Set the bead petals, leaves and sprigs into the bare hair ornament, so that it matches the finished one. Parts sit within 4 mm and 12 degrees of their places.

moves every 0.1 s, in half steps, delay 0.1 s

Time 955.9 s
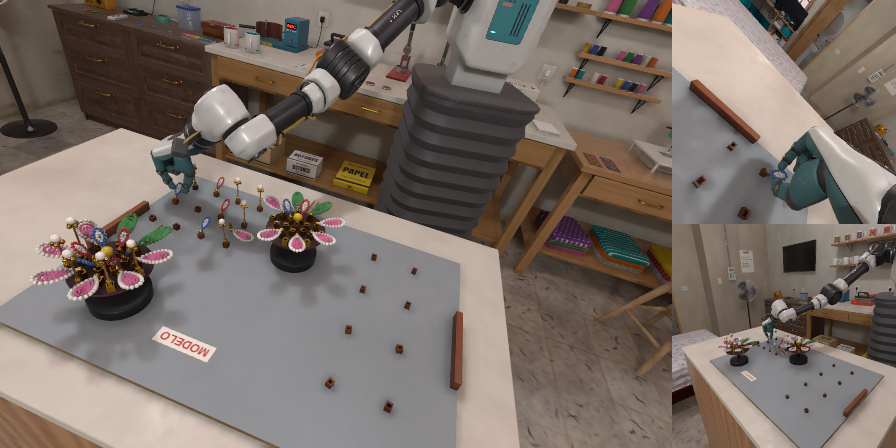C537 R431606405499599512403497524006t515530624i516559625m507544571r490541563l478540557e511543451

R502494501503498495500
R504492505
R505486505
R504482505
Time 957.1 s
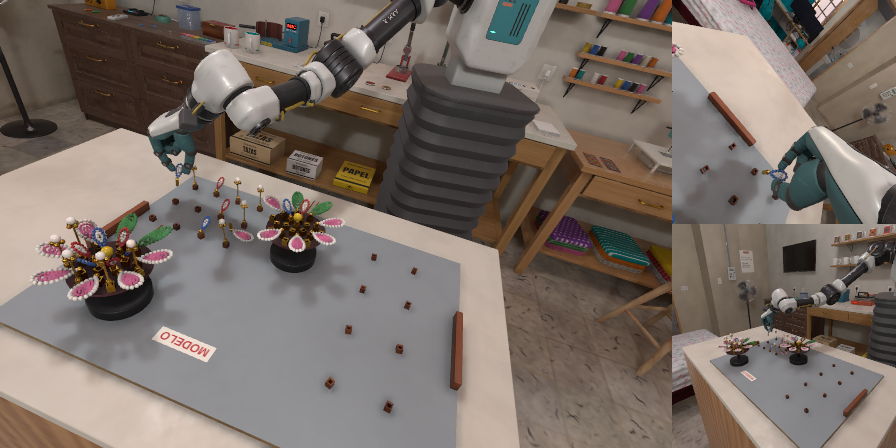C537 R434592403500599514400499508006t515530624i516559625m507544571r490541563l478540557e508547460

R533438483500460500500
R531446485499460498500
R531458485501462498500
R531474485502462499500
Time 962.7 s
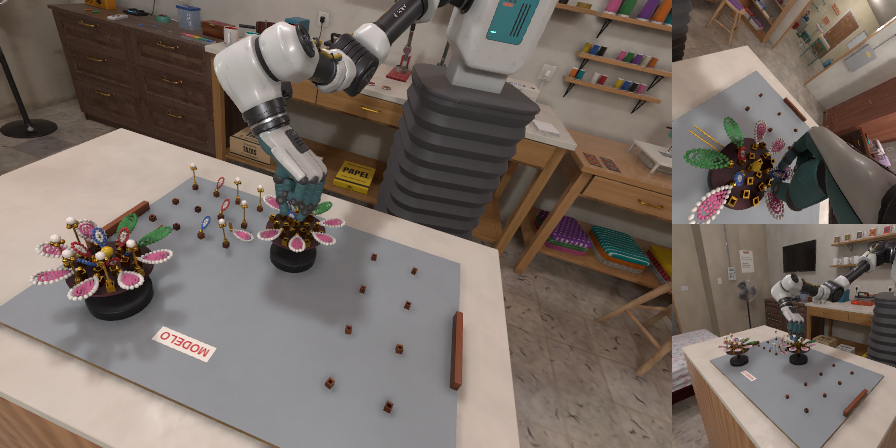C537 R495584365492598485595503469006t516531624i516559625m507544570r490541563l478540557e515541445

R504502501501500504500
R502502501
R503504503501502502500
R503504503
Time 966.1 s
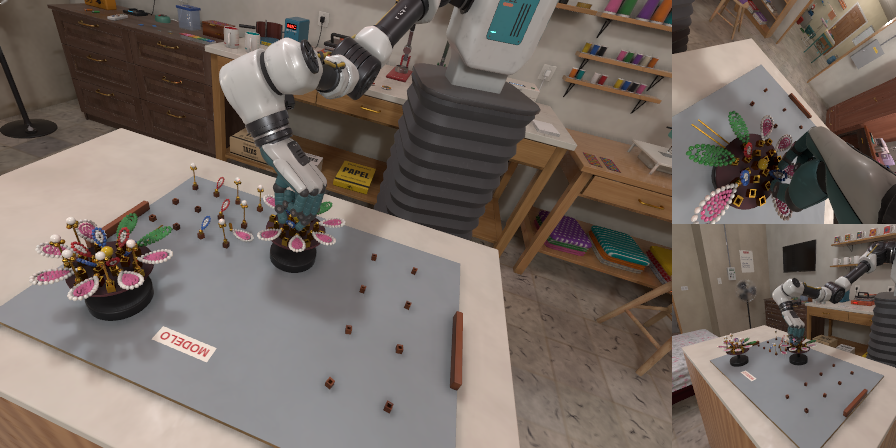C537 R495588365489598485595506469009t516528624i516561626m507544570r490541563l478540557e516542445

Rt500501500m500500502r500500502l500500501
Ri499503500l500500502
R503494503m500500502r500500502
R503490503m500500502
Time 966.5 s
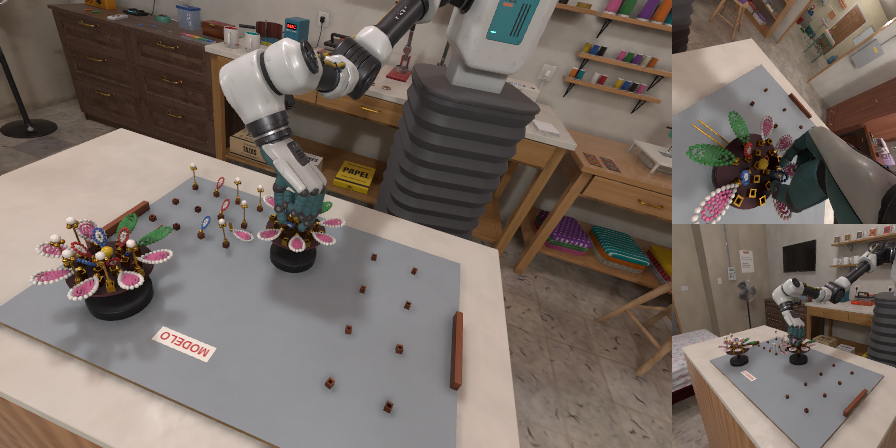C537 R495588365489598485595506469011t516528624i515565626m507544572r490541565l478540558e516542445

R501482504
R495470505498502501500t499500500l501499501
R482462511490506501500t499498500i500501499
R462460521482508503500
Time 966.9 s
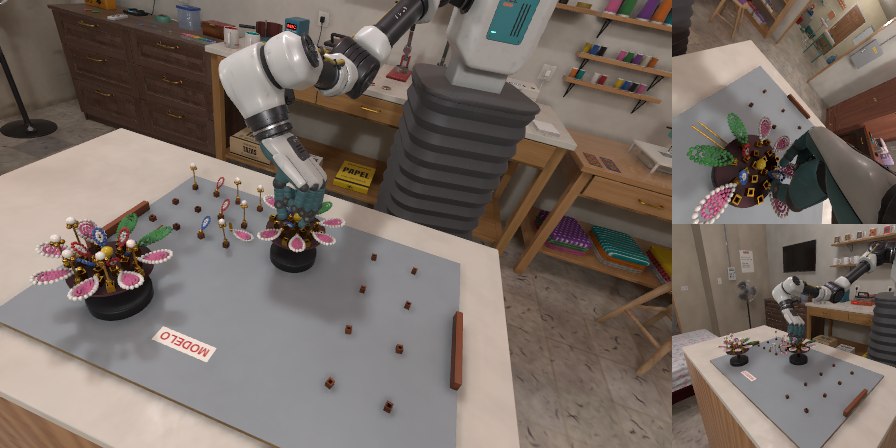C537 R494584366489598484594505468011t515529624i515566626m507544573r490541566l478539559e513543448

R444468530476512504500i500501500
R429480536471514506500
R425498537467516509500
R423514538465516510500
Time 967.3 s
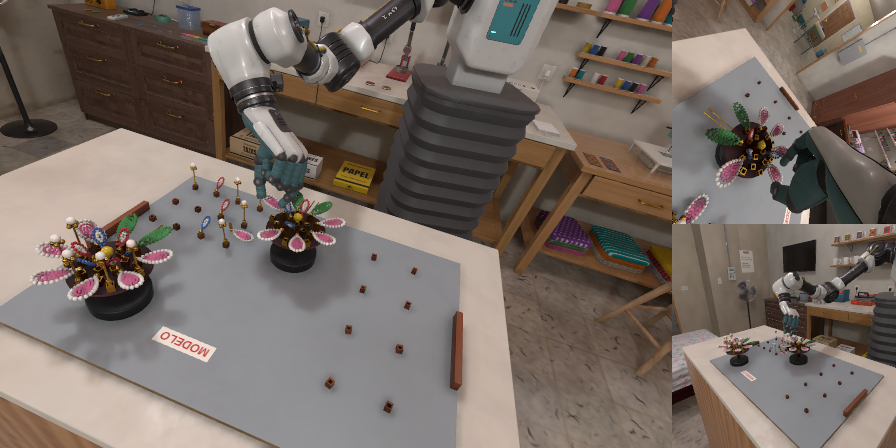C537 R483580370484594470592503460014t515527624i515567625m507544574r490541566l479539559e504544461

R425534537466516511500
R423552538466518511500
R428562534468518513500
R432568531472516512500
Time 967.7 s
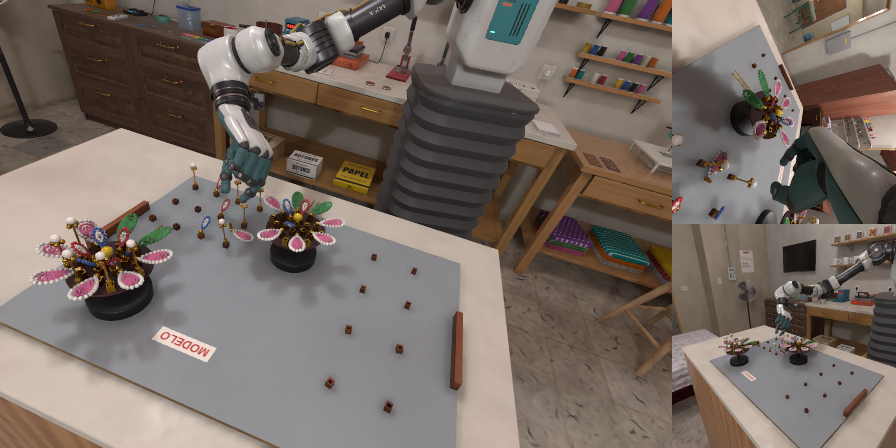C537 R467586377473583451586498449014t515527624i515567626m507544574r490541566l479539559e493541482

R451562524478512510500
R469552515486508508500
R488536508493504504500
R499518502
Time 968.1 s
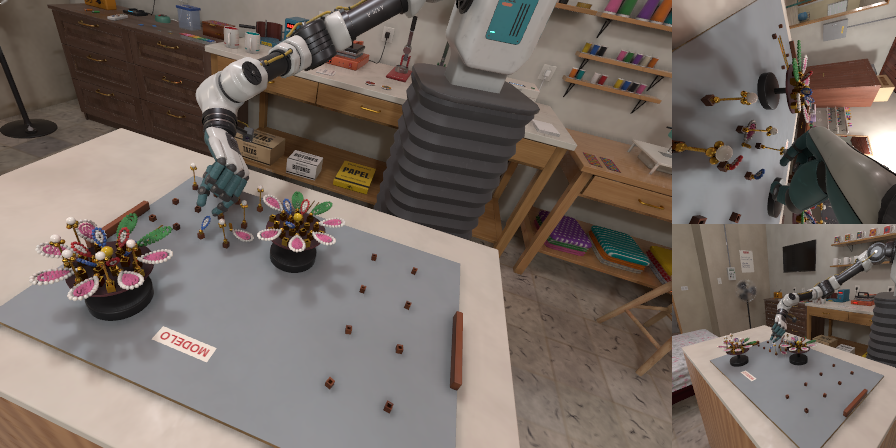C537 R455599382462572442581496442014t515527624i515567626m507544574r490541566l479539559e493542488

R504506501
hold
hold
hold
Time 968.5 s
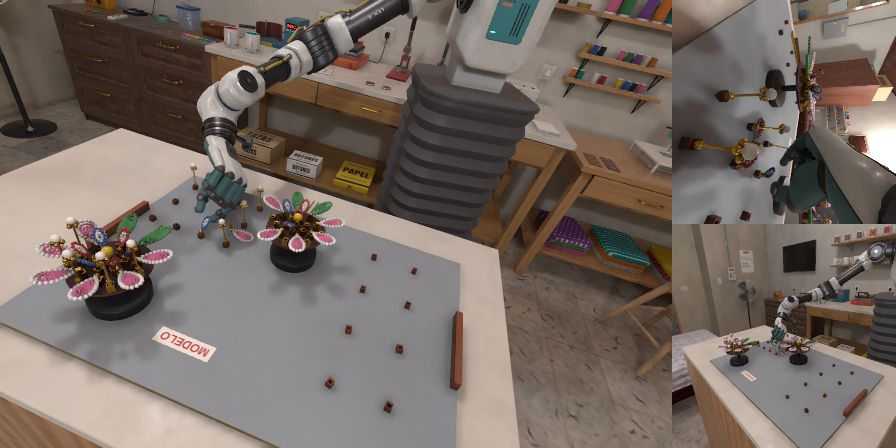C537 R454602382462571441581495442014t515527624i515567626m507544574r490541566l479539559e494544487

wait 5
R502498499
R502500499
R502504499502498501500
R504506501
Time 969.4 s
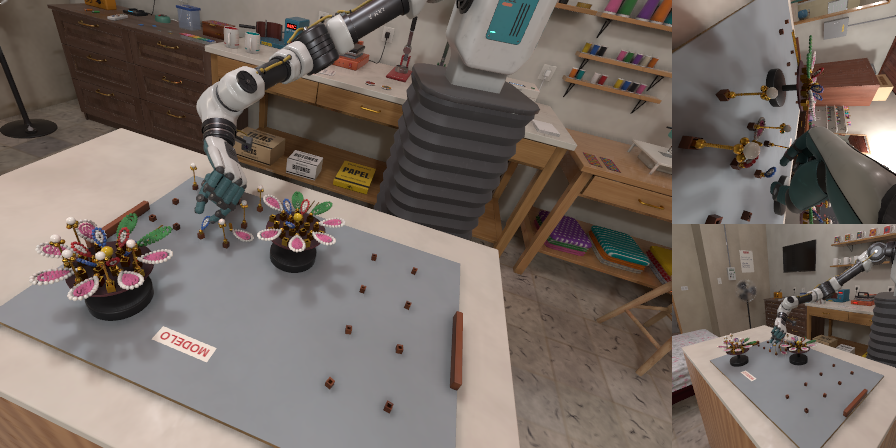C537 R454603382462572442581496442014t515527624i515567625m507544574r490541566l479539559e495544486

R504508499
R502508501
R502506501
R502504501
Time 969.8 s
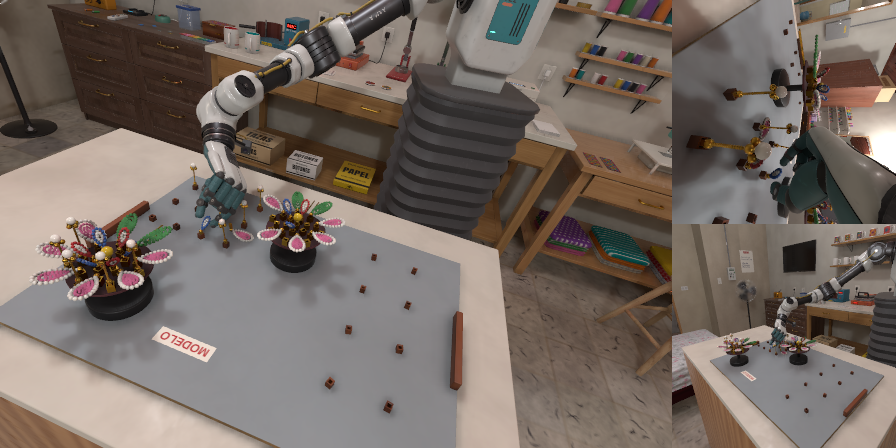C537 R454606382462572442582496442014t515527624i515567626m507544574r490541566l479539559e496545484

R502502501
hold
R504498501
Rt500505500i500495500
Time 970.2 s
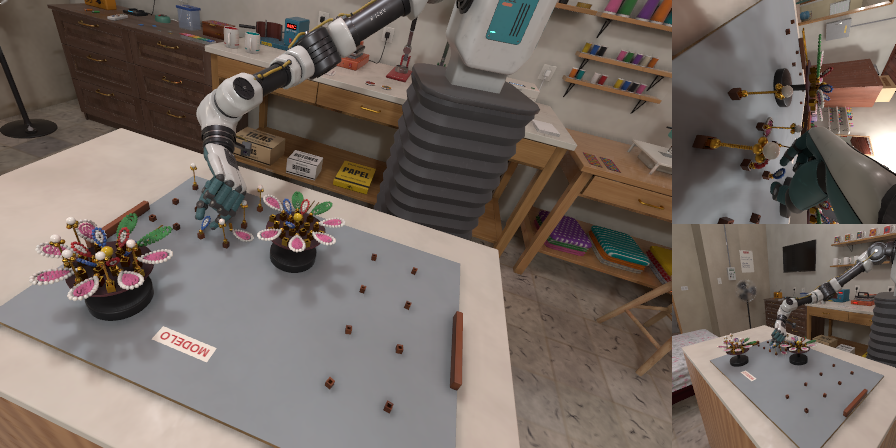C537 R454606382462572442582496442014t515527624i515567626m507544574r490541566l479539559e496545484

hold
Ri500494500
Rt500504500i501494500
Rt500504500i501494500
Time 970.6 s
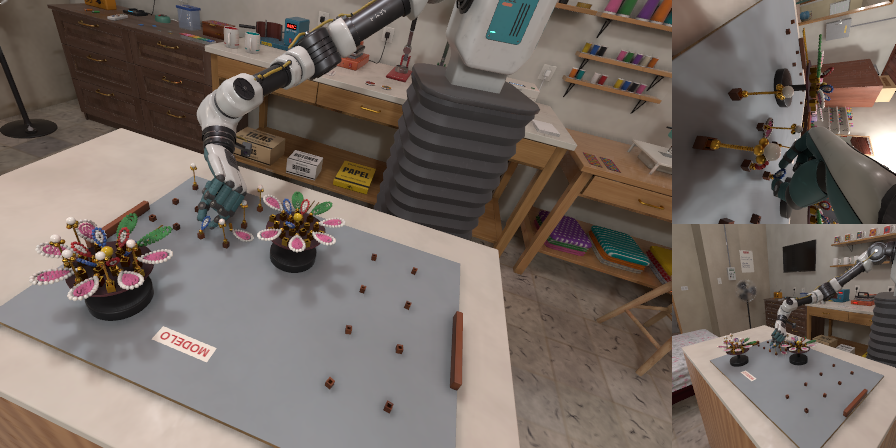C537 R454607382462572442582496442006t515531624i515561626m507544574r490541566l479539559e496546484

Rt501500500i500498499
Rt500502499i500497498m500500499r500500499l500500499
Rt500503499i500496499m500500498r500500498l500500498
Rt500504500i500497501m499500501r500500501l500500501
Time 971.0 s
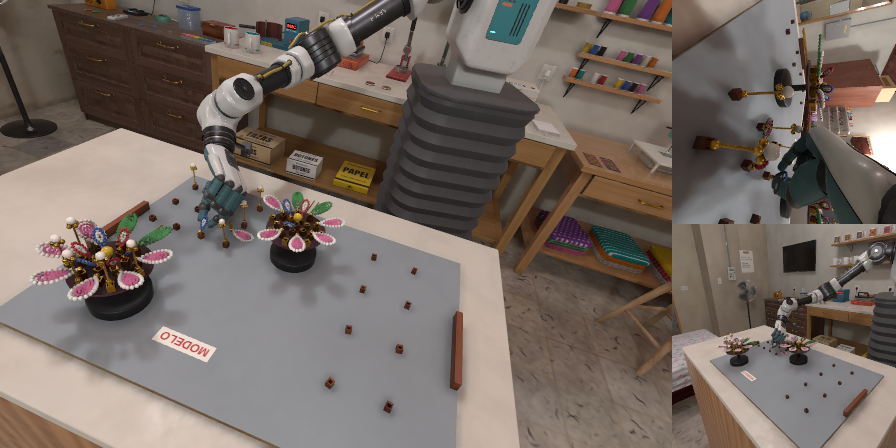C537 R454607382462572442582496442002t515534624i516557625m507544573r490541565l479539559e496546484

Ri500498501l500500501
Rt500499500i500500499
Rt500500499i500499499m500500499r500500499l500500499
Rt500503499i501497499m500500497r500500497l501500498
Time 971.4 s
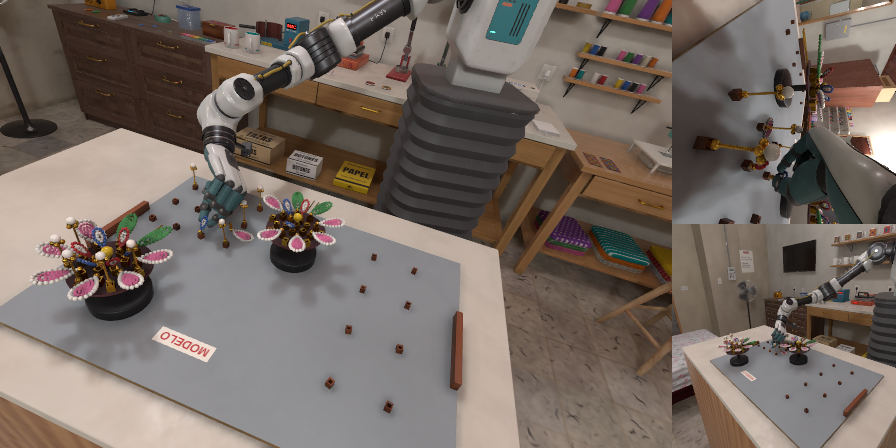C537 R454607382462572442582496442000t515535624i516555625m506544574r490541566l478539560e496546484

hold
Rm500500497r500500498l501501498
hold
Rr500500499
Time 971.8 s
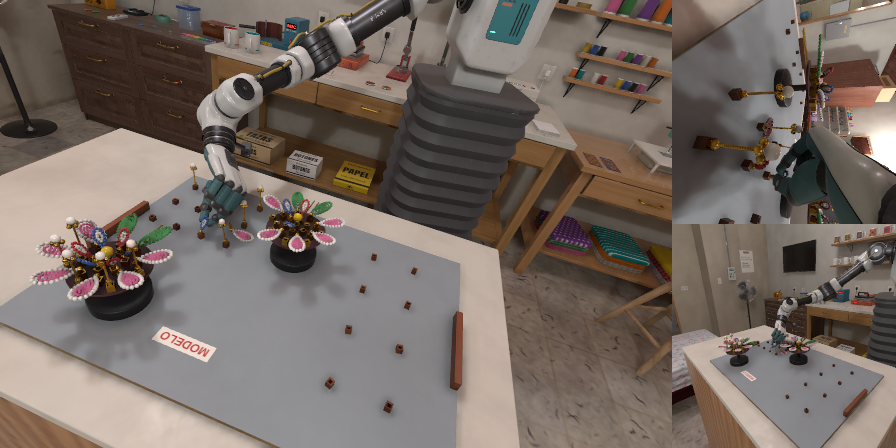C537 R454607382462572442582496442000t516537624i517553625m506544571r490541563l479540557e496546484

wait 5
Rt500498500i499503500m500500501
Rt499493501i498509501m500500502r500500502l500500502
Rt499490501i498513501l500499503
Ri498513501m500500502r500500502
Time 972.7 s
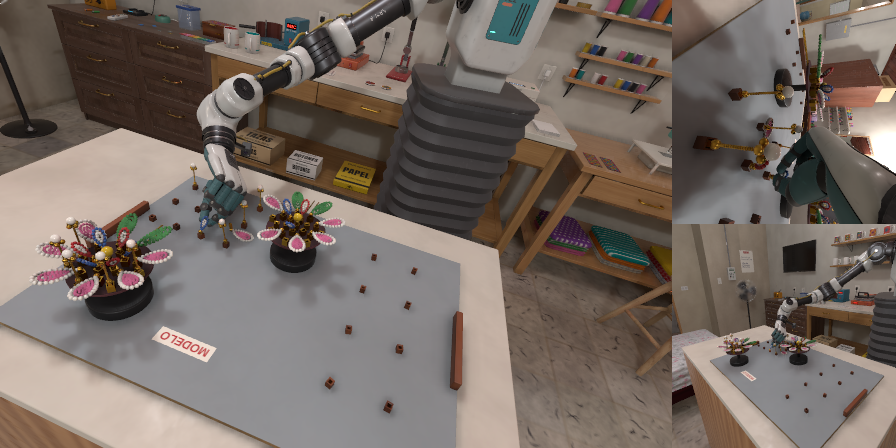C537 R454607382462572442582496442002t515534624i516557625m506544572r490540564l479540558e496546484

Rt500495500m500500502r500500502
hold
Ri500501500m500499501
hold
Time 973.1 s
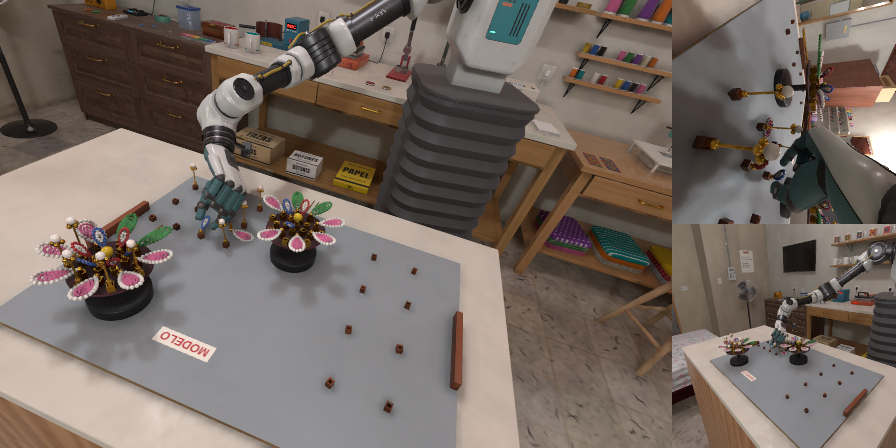C537 R454607382462572442582496442013t515527624i515567625m506544574r490540566l479539560e496546484

R502492501
R502490501
hold
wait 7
R502496501498500499500
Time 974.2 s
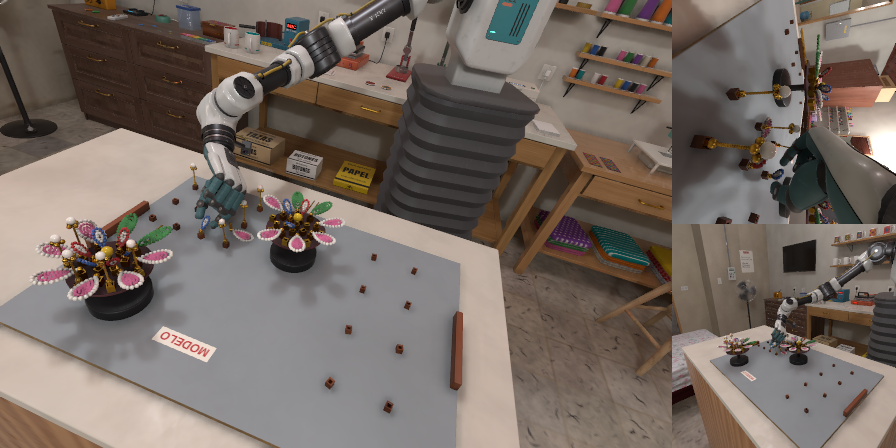C537 R454606382462572442582496442013t515527624i515567625m506543574r490540566l479539560e496545484

R501498502497500497500
hold
R502498501499498498500
hold
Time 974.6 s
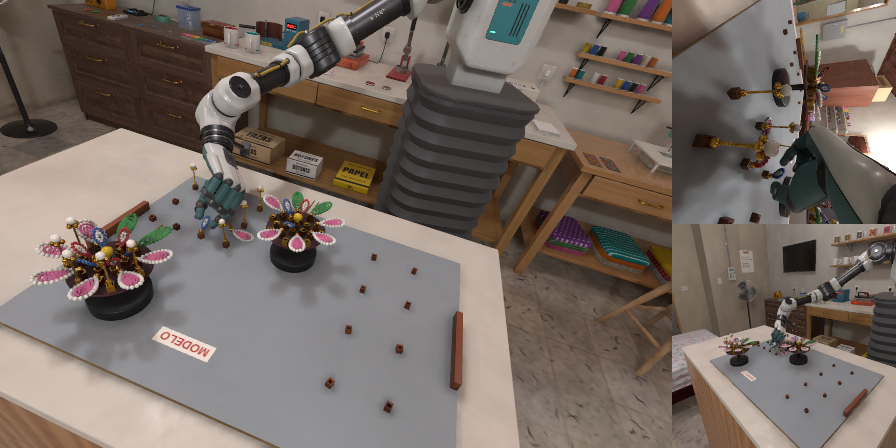C537 R454606382463572441582494442013t515527624i515567625m506543574r490540566l479539560e496545483

hold
hold
Rt500505500i500495500
hold
Ri500495500
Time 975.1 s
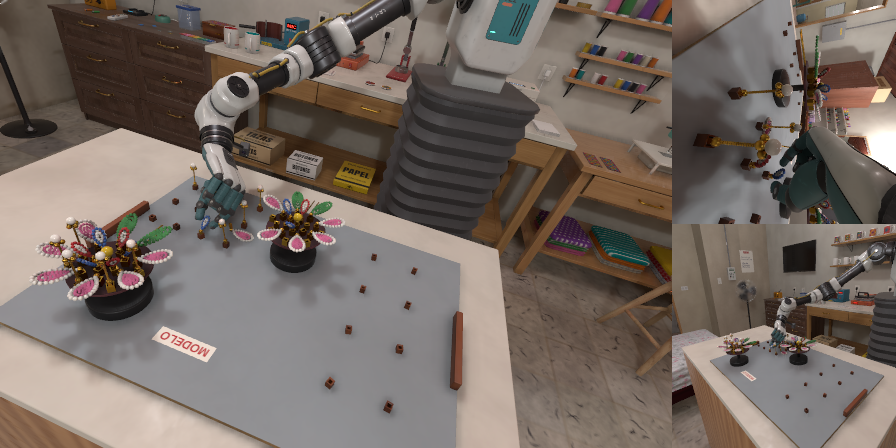C537 R454606382464572440582494443010t515529624i515565626m506543574r490540566l479539560e496545483

Rt500504500i500494500
Rt500504500
Rt500501500i500498500
Rt501502499i501497499m500500499r500500498l500500499
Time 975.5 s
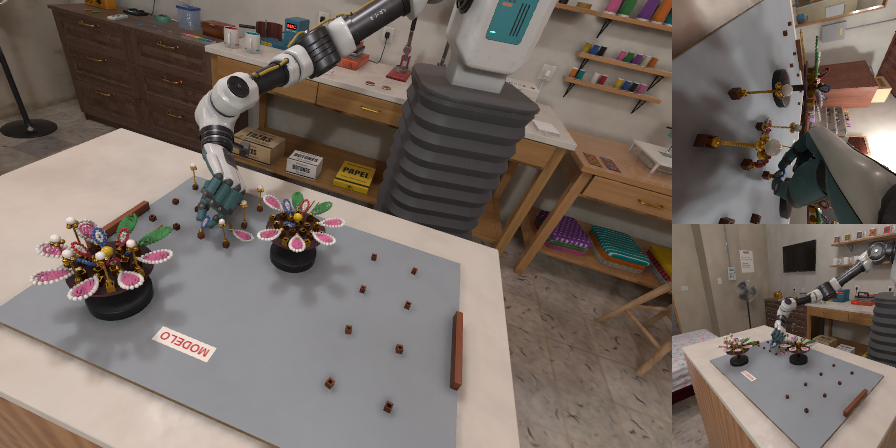C537 R454606382464572440582494443005t515532625i515561626m506543574r490540566l479539560e496545483

Rm500500498l500500498
Rt501505499i501495499m500500497r500500497
Rl500501498
hold
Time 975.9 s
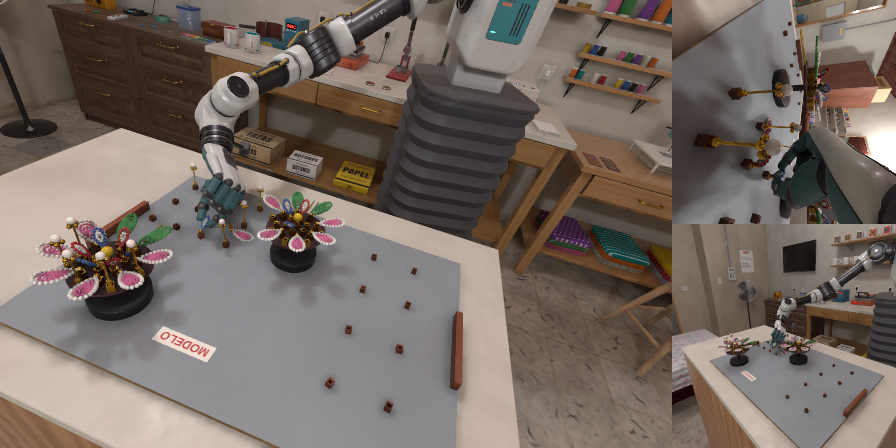C537 R454606382464572440582494443005t515532624i516560626m506543572r490540563l479539558e496545483

hold
hold
R503496497506502500500
R505494495513502501500
R505492495511502501500
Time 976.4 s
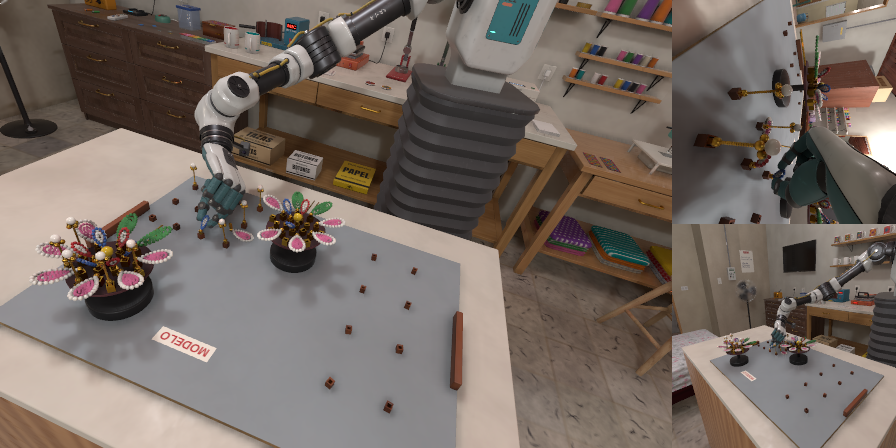C537 R454606382463573443581495442004t515532625i516560626m506543571r490540563l478540557e496545482

hold
R502490501
R502486501
R502478501
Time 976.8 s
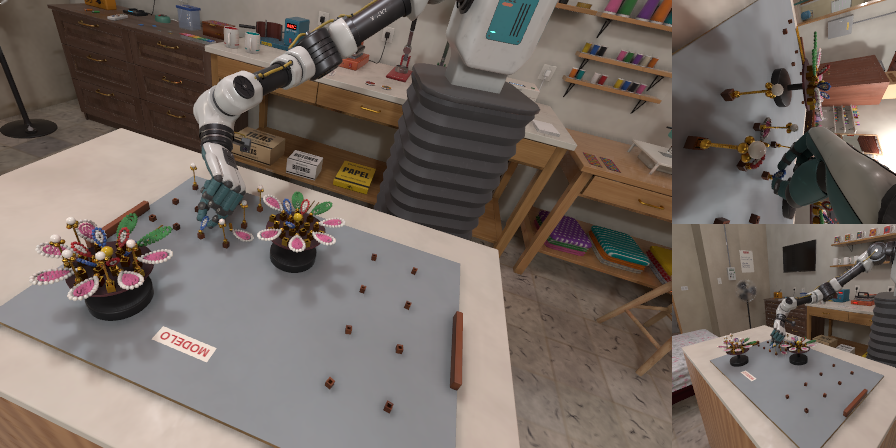C537 R454606381463575446581498442004t515532625i516559626m506543571r490540563l478540557e496545482

R504472499
R504462499
R507460502500502500500i500498499m500500499
R519452501500508500500
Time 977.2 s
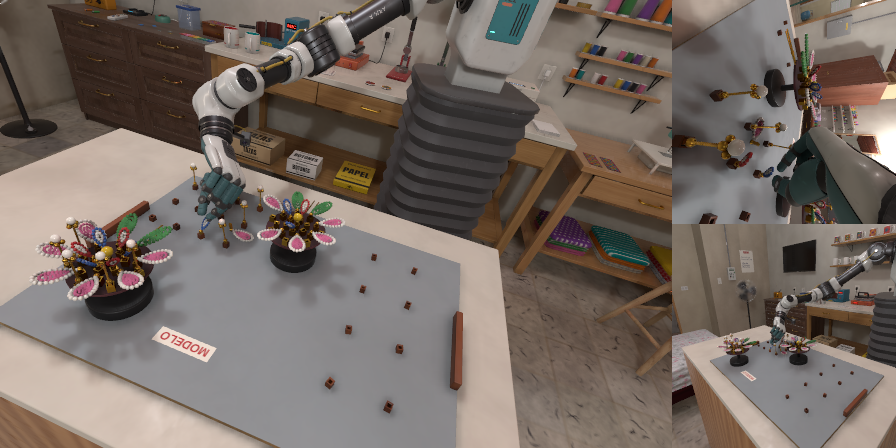C537 R454601381463575446581498442000t516536624i516556625m506543571r490540563l478540557e495544484

R536448496502514499500t499502501i500497501m500500503r500500503l501499503
R556446493502520499500i500498501
R570448491500526500500t499503500i500496500
R580450488500528500500t500505500
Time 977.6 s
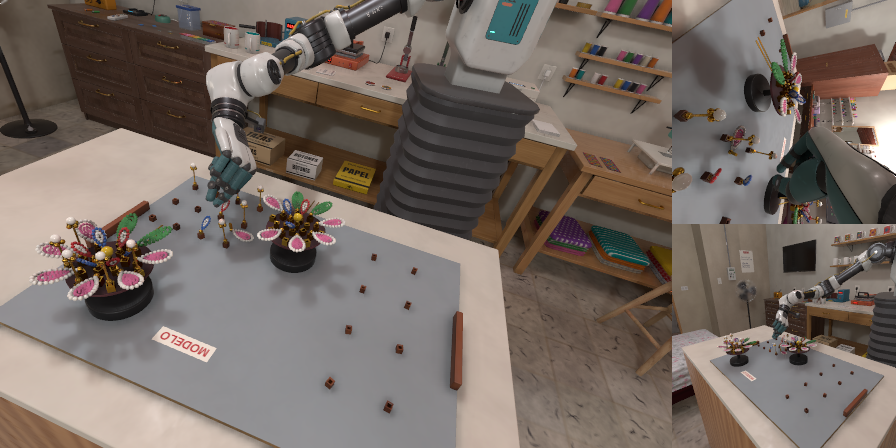C537 R462590380457576451574499433000t515537625i516553626m506543573r490540566l479539560e493543493

R578452489500528500500t500503499i500498499
R550468493500520500500t500505499i500498499m500500499r500500499l500500499
R518486497t500504499i500499500
hold
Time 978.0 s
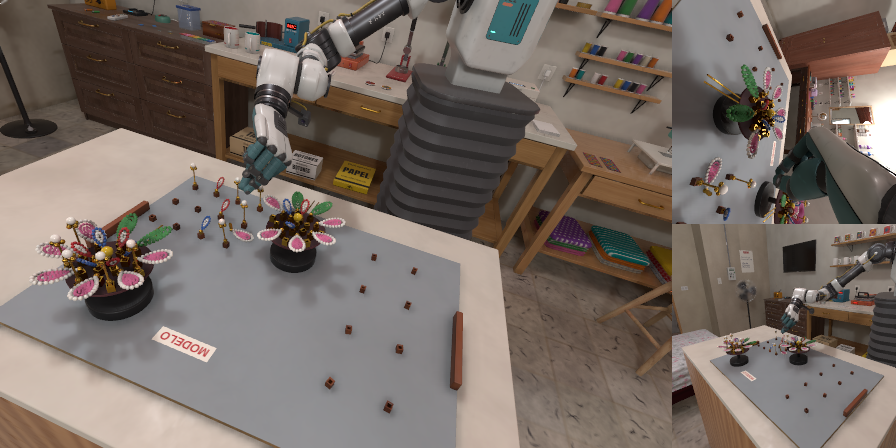C537 R474582379450576459562499422000t515538625i517549625m506543573r490540566l479539559e497548494

hold
R502496501t500505499i500498500
R504496501t501505499i501497499m500500499r500500499l500500499
Rm500500498r500500498l500501498
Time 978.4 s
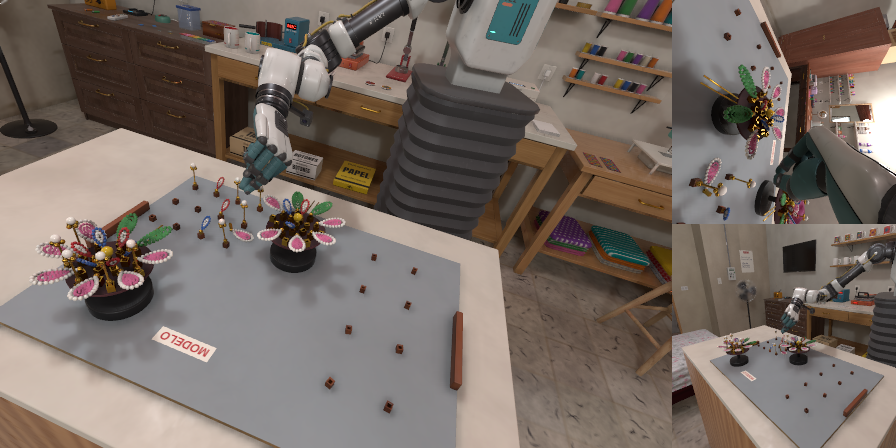C537 R474582379450576458562498422000t515540625i517551626m506543573r490540565l479539559e497548495

hold
Ri500496499
Rm500500499
Rr500501499
hold
R498498501500498500500
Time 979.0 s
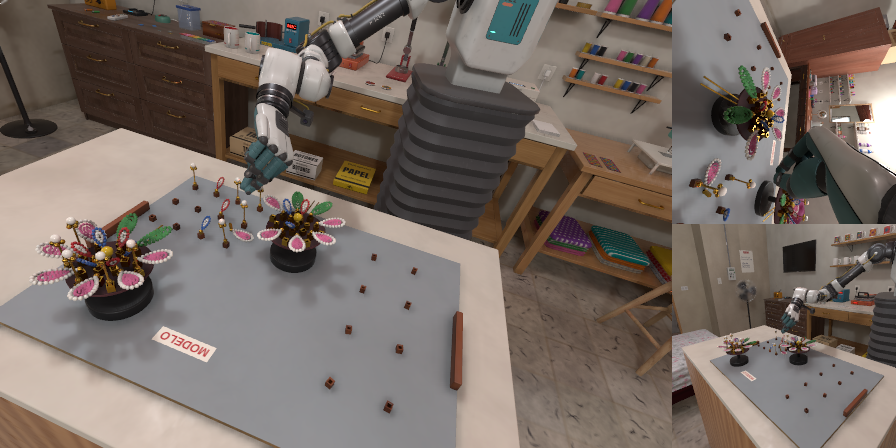C537 R474583379450576459562498422000t515540625i517551626m506543571r490540563l479540557e497548494

R488502503501494498500t500503499i500497499
R471514506503488495500t500498499i500503500m500500501r500499501
R455526508505482495500t500490500i499512501m500500503r500500502l500500501
R438540509506478492500t500487499i498517501m500500504r500499503l500500502
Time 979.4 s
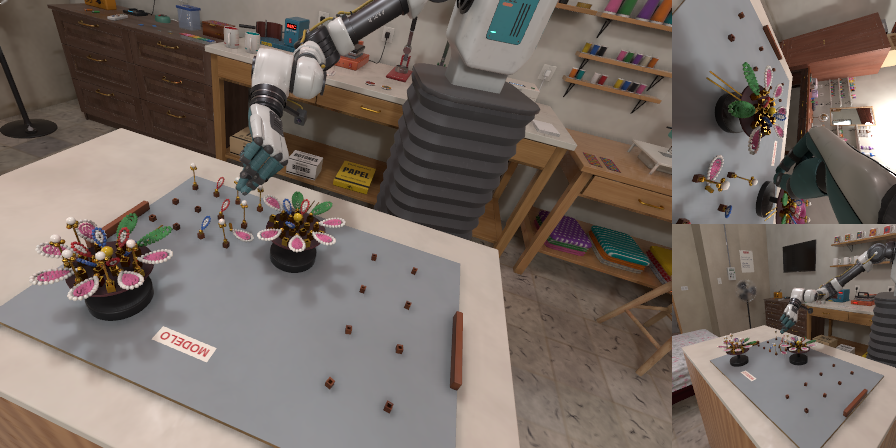C537 R470585379454578457567498426000t515538625i517551625m506543571r490541563l479540557e494544494

R432546510508476490500t500489500i498519501
R438550509506476490500t500494500i498512499
R454550506504478493500i500503498l500499501
R476542504503486495500
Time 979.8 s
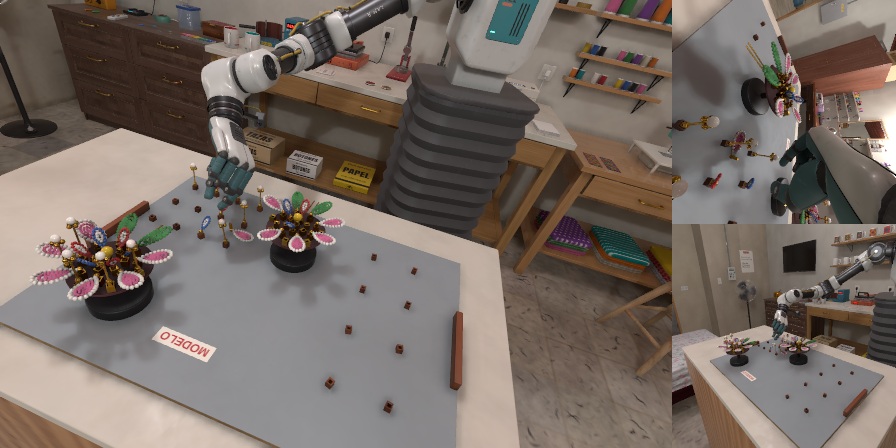C537 R456596381467582454578496437015t515527624i515569626m506543575r490540565l478540559e494542482

R491530505
R499518504502498499500
hold
R502498501
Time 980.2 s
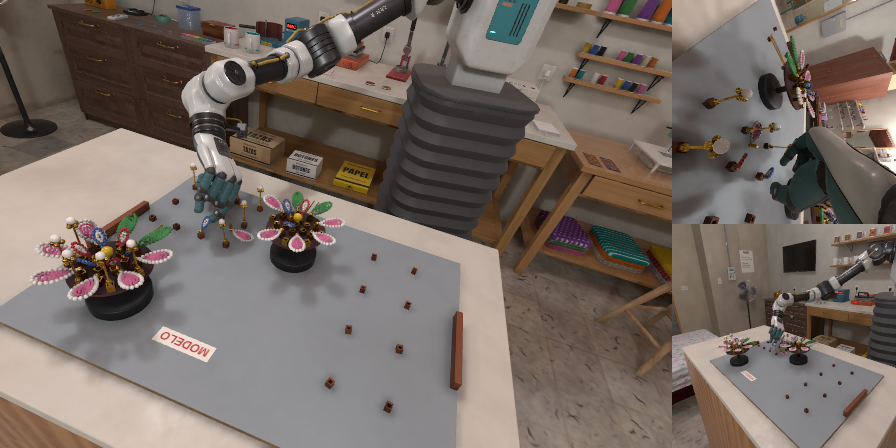C537 R454602381471583453581495441014t515526625i515567625m506543575r490540565l478539560e496543476

R503498503501500502500
hold
hold
hold
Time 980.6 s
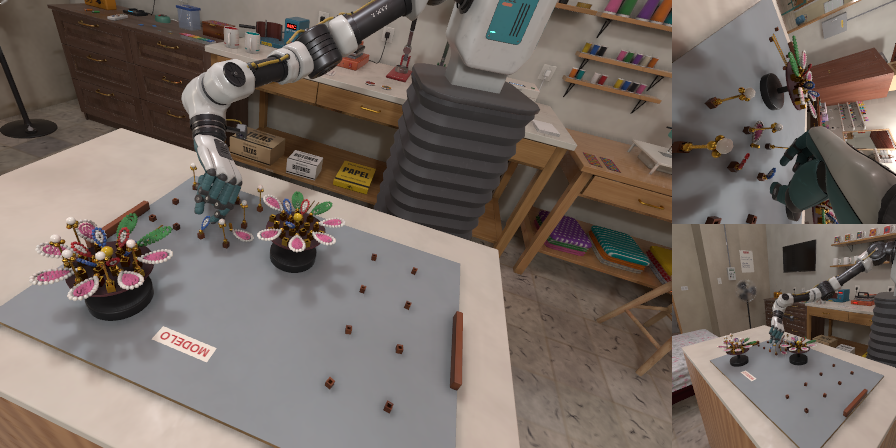C537 R454602381470583453581496441014t515526625i515567625m506543575r490540565l478539560e496543477

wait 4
R502498501
R502500501498500501500
R502502501
R503504503498498501500
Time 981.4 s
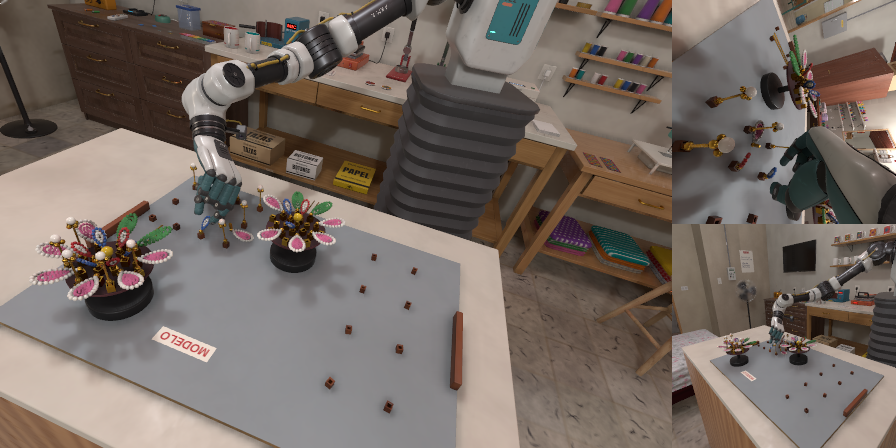C537 R454603381470583453581496441014t515526625i515567625m506543575r490540565l478539560e496543476

R505506503
R504508501
R504506501
R502502501
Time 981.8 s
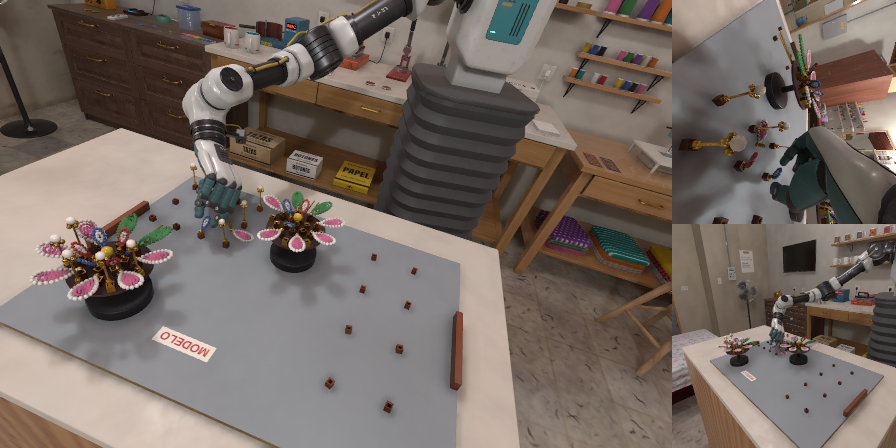C537 R454605381470583452581495442014t515526625i515567625m506543575r490540565l478539560e497544475

R502500501
hold
R505498503
hold
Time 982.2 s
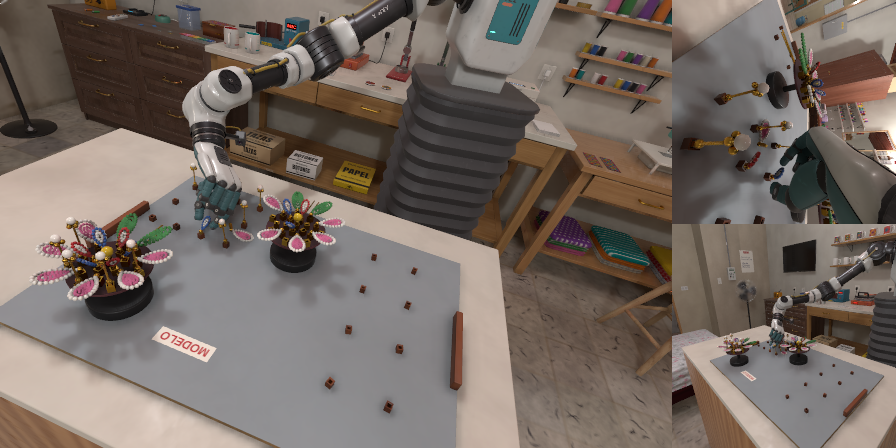C537 R454606381470582452581495442014t515526625i515567625m506543575r490540565l478539560e497544474

Rt500507500i500496500
hold
hold
Rt500505500i500496500
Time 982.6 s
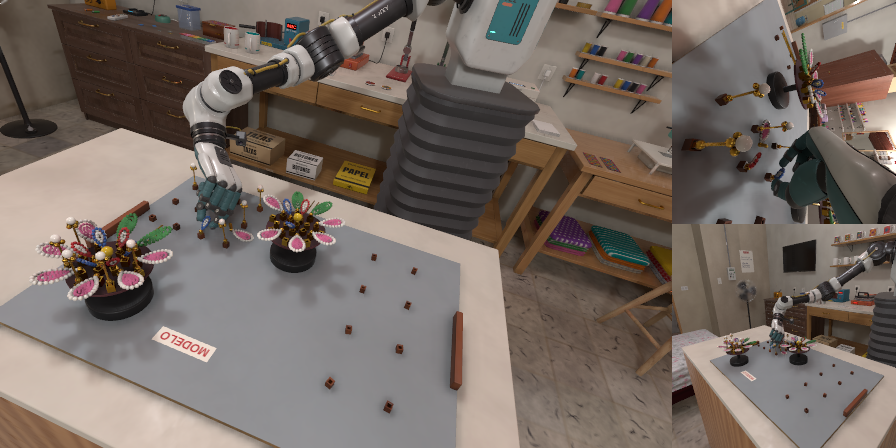C537 R454606382470583452581495442007t515532625i515564625m506543574r490540565l478539560e497544475

Rt500505500
Rt500501500i499500500
Rt500503499i500498499m500500499l501500499
Rm500500497r500501498l501500498
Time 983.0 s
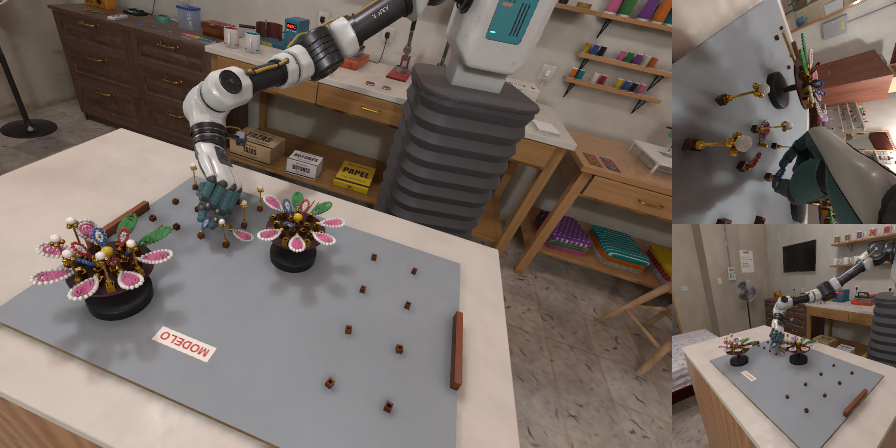C537 R454606382470583452581495442005t515534625i515564626m506543574r490540565l478539560e497544475

Rt501505499i501495499
Rm500500497l500501498
Rr499500499
Rt500504499
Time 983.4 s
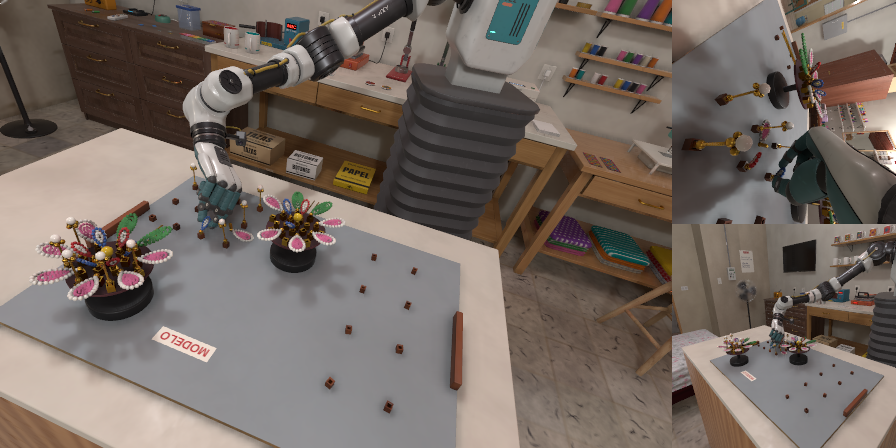C537 R454606382470583452581495442004t515534625i516562625m506544571r490541563l479540557e497544475

Rr500500499
R501494502501500498500
R498494501504500491500
R500494500503500489500
hold
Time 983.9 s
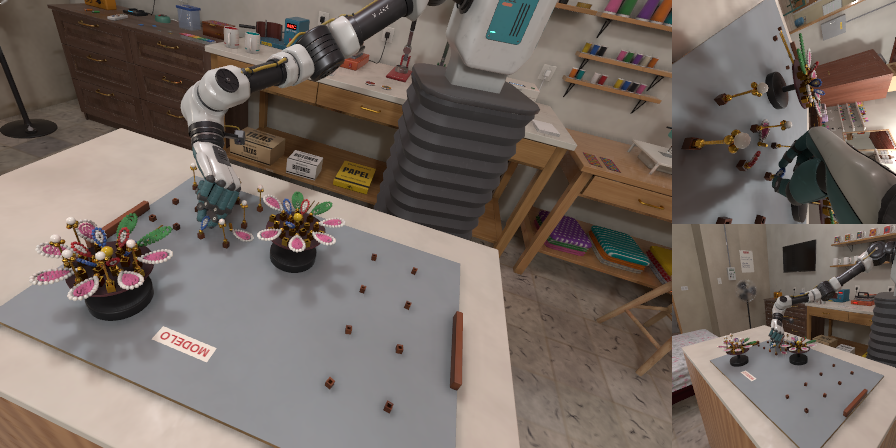C537 R453606381474584453581493442004t515534625i516562625m506544571r490541563l479540557e498542470

R503492503
R503488503
R503482503
R503476503
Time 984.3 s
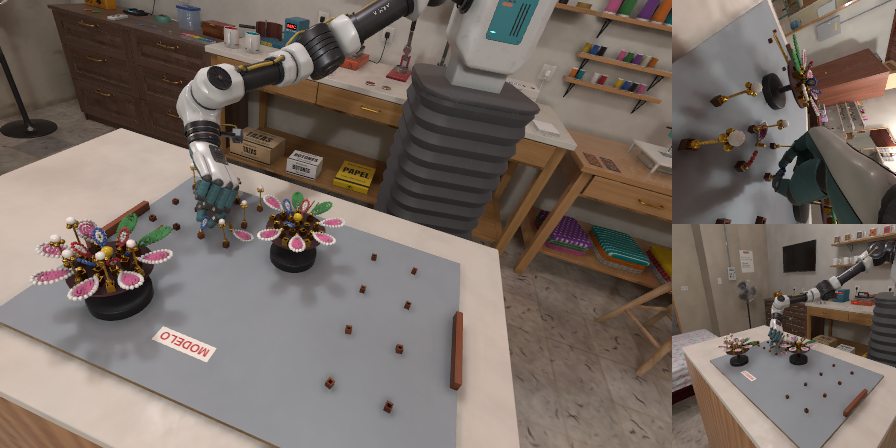C537 R453605381475585453581492442004t515534625i516562625m506544571r490541563l479540557e497542471

R503468503
R504462501
R513454501500504500500
R529446498500510500500t500503500i500498501m500500504r500499503l500499503
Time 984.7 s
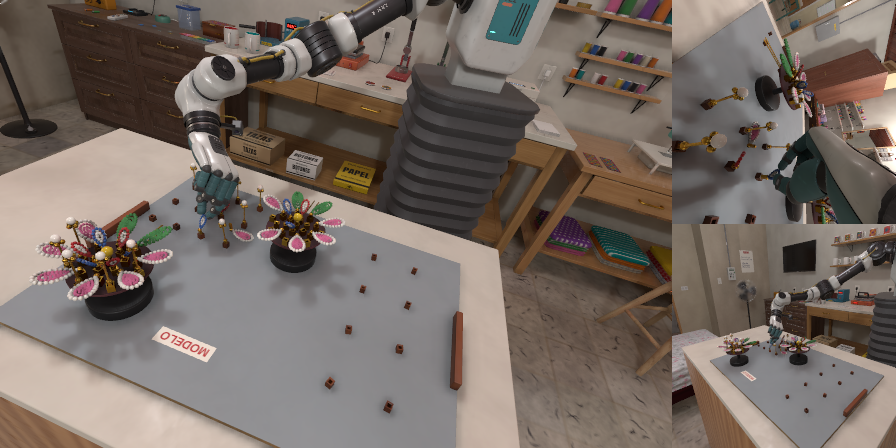C537 R453599381475585453581492442000t515538624i516559625m506543571r490541563l479540557e495541476

R549444497500518500500
R567446494500526500500i500497501
R578446491500530500500t500503500i500495500
R584446489499530498500i501495500
